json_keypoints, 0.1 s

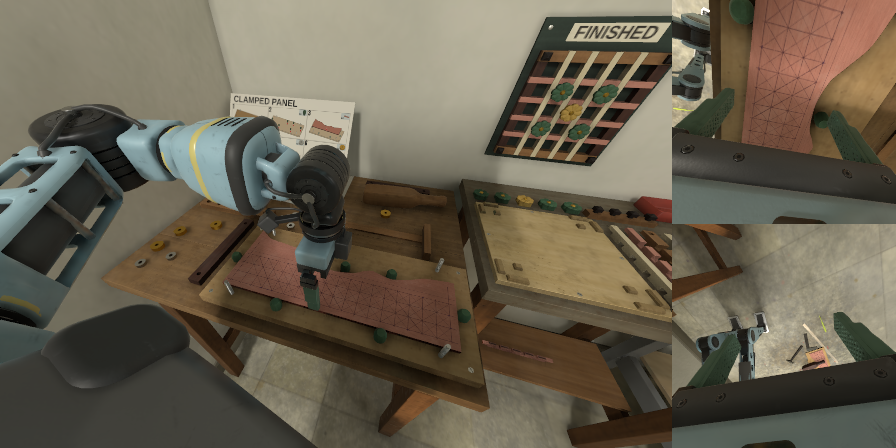R 379 -399 955, 0 1 -100, 1 -100 -1, 110. L 431 181 871, 0 0 -100, 98 21 0, 110. Base. Head 29 41. Camera 215 40 1228, 66 36 -66, 48 -88 0
{"right": {"points": [379.0, -399.8, 1074.9, 378.5, -334.1, 955.2, 379.9, -464.1, 954.5]}, "left": {"points": [431.2, 181.4, 991.2, 494.6, 194.8, 871.1, 367.6, 168.0, 871.3]}, "base": [0.0, 0.0, 0.000], "head": [0.498, 0.720]}

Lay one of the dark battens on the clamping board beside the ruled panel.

{"right": {"points": [378.7, -399.7, 1074.7, 378.2, -334.1, 955.1, 379.6, -464.1, 954.4]}, "left": {"points": [431.3, 181.3, 991.0, 494.7, 194.7, 871.0, 367.6, 167.9, 871.1]}, "base": [1.0, 0.5, -0.005]}
